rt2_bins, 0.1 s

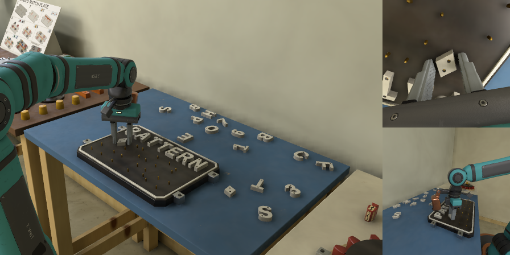R 490 12 33, 1 0 -100, -23 97 0, 35. Camera -516 -557 652, 85 29 -44, 34 -94 4

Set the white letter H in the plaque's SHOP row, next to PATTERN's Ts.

0 128 128 131 128 128 128 175
